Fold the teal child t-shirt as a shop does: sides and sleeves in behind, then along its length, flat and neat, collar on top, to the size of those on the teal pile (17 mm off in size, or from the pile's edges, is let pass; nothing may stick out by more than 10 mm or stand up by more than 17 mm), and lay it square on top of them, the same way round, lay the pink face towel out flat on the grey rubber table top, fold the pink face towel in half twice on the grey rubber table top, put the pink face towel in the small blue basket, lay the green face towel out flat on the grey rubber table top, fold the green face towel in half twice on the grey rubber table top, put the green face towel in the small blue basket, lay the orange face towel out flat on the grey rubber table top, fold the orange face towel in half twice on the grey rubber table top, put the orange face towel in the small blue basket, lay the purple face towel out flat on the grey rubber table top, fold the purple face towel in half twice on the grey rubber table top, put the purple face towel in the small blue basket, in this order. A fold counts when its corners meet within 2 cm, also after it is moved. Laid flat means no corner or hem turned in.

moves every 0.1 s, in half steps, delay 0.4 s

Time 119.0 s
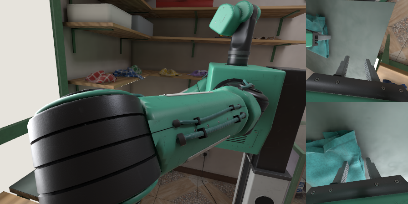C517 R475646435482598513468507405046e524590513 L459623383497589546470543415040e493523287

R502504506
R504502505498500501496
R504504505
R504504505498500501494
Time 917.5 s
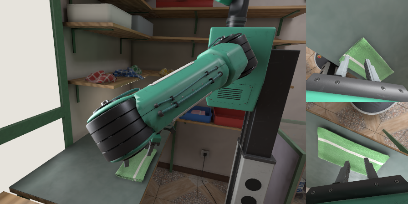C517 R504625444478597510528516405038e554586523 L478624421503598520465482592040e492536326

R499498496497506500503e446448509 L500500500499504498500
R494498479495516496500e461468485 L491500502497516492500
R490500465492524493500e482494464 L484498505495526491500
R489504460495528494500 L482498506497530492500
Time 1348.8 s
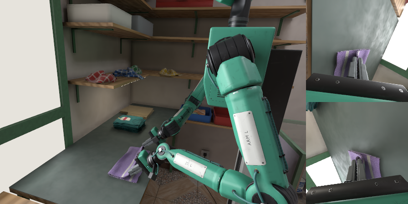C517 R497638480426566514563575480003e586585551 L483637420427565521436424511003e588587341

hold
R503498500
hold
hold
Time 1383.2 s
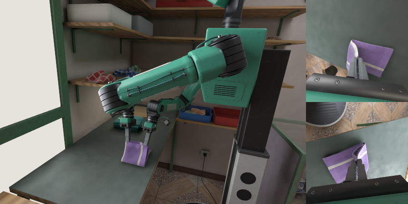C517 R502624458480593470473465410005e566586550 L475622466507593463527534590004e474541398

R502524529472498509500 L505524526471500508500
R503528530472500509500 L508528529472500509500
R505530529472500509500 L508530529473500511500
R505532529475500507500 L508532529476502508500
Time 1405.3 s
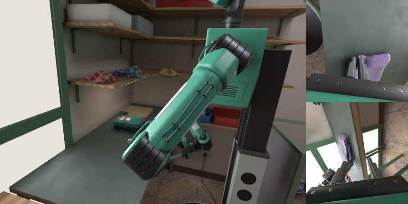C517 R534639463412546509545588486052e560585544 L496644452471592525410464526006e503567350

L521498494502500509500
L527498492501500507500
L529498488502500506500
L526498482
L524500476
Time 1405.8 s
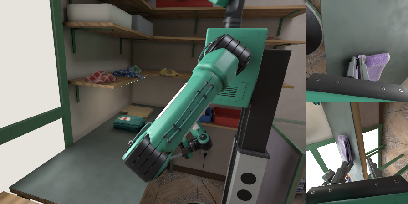C517 R534639463412547509545588486052e560585544 L497643452468591526411461526006e505567349

L520500474
L519500472498500501500
L521500471
L519500472
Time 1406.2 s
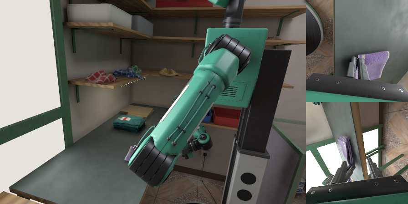C517 R534639463412546509545588486052e560585544 L502643449463589527414456525006e508568346

L515500481
L511498489
L507500492
hold
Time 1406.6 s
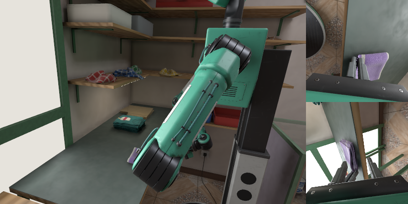C517 R534639463412547509545588486052e560585544 L506643444463589527414456525006e511567341

hold
hold
hold
L505498496
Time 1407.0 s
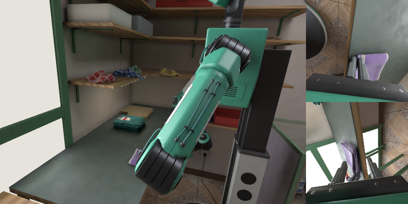C517 R534639463412547509545588486052e560585544 L508643440463589527414456525006e513566339

L508496491
L512494486
L513494485500502500500
L516496485
L513498485
L511498489
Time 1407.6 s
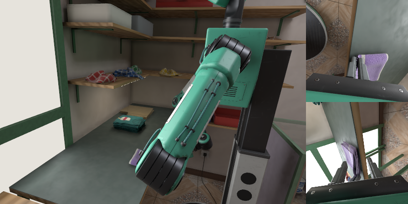C517 R534639463412547509545588486052e560585544 L509643439463589527414456525006e513566338

L509498493
hold
hold
hold
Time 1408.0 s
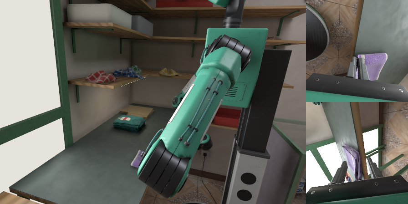C517 R534639463412546509545588486052e560585544 L511642435463589527414456526006e515564335

L503498500500500500510
L504498499501500502503
L506498501501498504508
L509496498503498508500e503502500
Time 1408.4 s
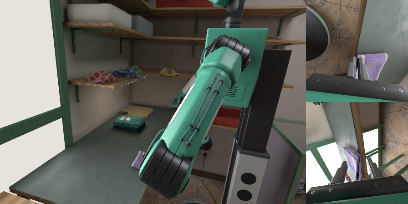C517 R534639463412547509545588486052e560585544 L512642434463589527414456526006e515564334

L512494499503500510514e508502497
L515492496503500513500e515506493
L520490497504500515506
L523488497506500521500
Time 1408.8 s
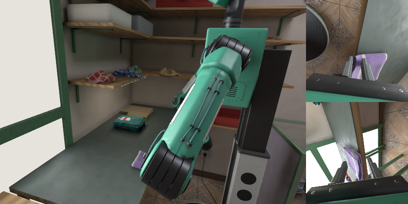C517 R534639463412546509545588486052e560585544 L513642434461588528415454525023e516564333

L526488498508500527505
L528492501509500531500
L528494501509500531503
L528498503509500531500
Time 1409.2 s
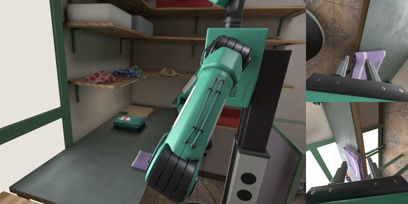C517 R534639463412547509545588486052e560585544 L516641433454584530419447524042e519565332

L526504505509500531500
L517508509508500527500
L506510511506500521503e510520520
L491510515505500516500
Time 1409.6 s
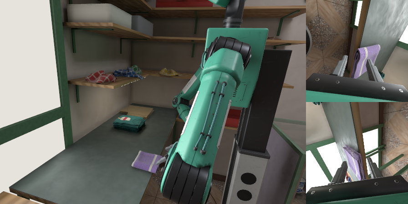C517 R534639463412546509545588486052e560585544 L522639433435568535434427519050e527570332

L482510516504500515500
L481508515503500510500
L485506509502500506500
L491502505
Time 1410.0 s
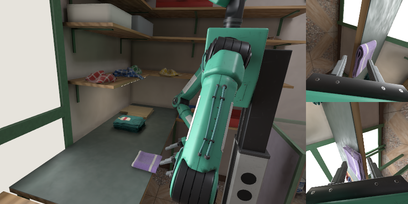C517 R534639463412546509545588486052e560585544 L524641435424553539449415515053e533575335

hold
hold
hold
R498502494
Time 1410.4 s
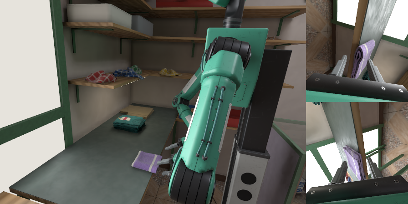C517 R534639463412547509545588486052e560585544 L520643437421546540455412513053e533578338

R492506486500500500496e513512490
R484510479e525518490
R481512479500502500500e531520488
R481512482e530516489
R480512488500500500496e528514493
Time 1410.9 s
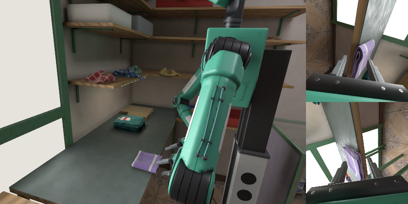C517 R533639462412546509545588486052e560585543 L520643437421546540455412513053e532578338

R479510493e513506497
R480510498
R484508499
R490508503
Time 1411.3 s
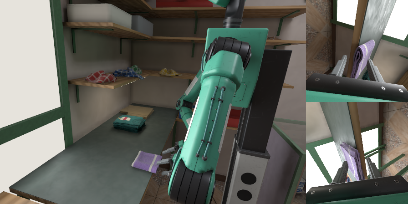C517 R528642457412547510545588486044e566589541 L520643437421547540455412513053e532578338

R497504502
R500502503500500500497
R501500502500500500497
hold
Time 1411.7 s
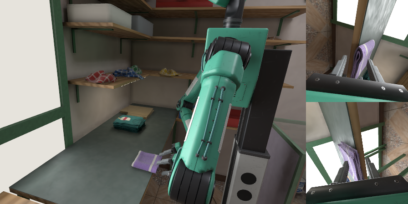C517 R524645457412547510545588486044e567590540 L520643437421547540455412513053e532578338

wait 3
R502504499
R503508498
R504508499
R503506500
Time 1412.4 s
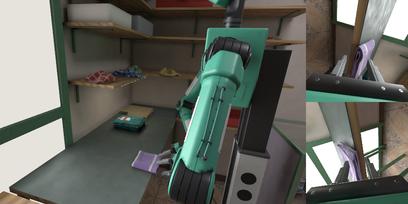C517 R524645457412547510545588486041e567590540 L520643437421547540455412513053e532578338

R501502504
R502500509501500502500
R500500510
R500498510
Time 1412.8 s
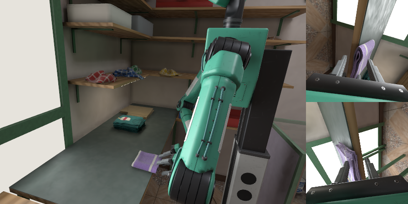C517 R524647457412547510545588486041e567590539 L520643437421547540455412513053e532578338

R500498510
R500498510
hold
R501500504
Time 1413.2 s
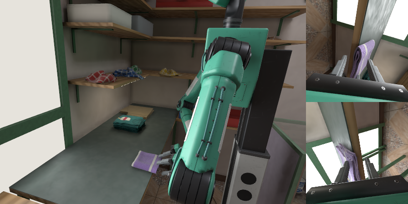C517 R524647458412546510545588487041e568590540 L520643437421547540455412513053e532578338

R501500504
hold
hold
hold
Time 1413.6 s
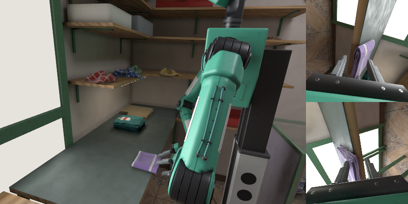C517 R523647460412546510545588487041e568589541 L520643437421547540455412513053e532578338

R503496500 L501500502
R503494500500498500504 L500504503
R501492502 L495506504
R498494501499500498504 L489506506498500501500
R493496501 L483506508
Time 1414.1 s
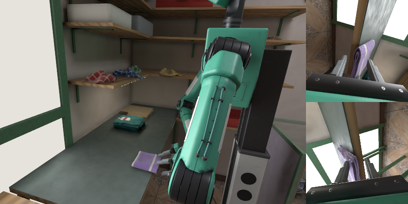C517 R523647460412546510545588487041e568589542 L520643437421547540455412513053e532578338

R487496503 L479504509
R484496505 L477502510
R485496504500500500494e485494504 L479498509500500500497
R492490503e487494503 L486490505
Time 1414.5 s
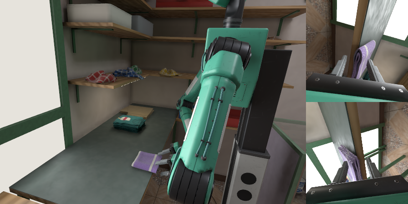C517 R523646460412547509545588487048e567589543 L518644438421546539455412513053e532578339

R500480500 L494482502500502500493
R503480500500500500493 L501480502
R503484500 L503482500500500500493
R501490502501500502493 L501486502
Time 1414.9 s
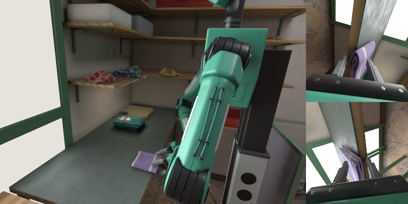C517 R519645461412547509546588487042e565588543 L513645440421546539455412513050e530578340

R498496501 L501492502
R498498501500500500496 L500496500
hold
hold
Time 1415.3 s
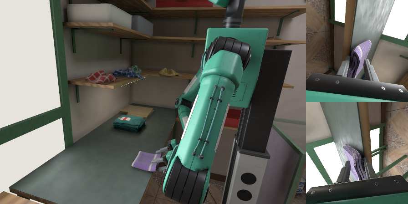C517 R519642461412547509546588487035e564587544 L512641440421547540455412514036e529577339

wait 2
R504502502498500501493 L503502500501500502493
R506504501 L503504500e495502506
R504504499498500501495 L504506502500498500493
R503502500 L504506502
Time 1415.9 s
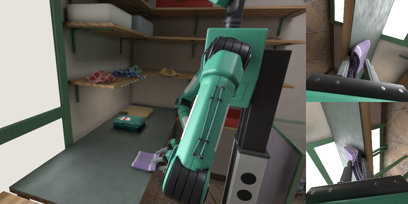C517 R519642461412547510546588487024e564587544 L512640440421547540455412514036e529577339

R503500500 L504504499500500500493
L503500500
L503500500500500500497
hold
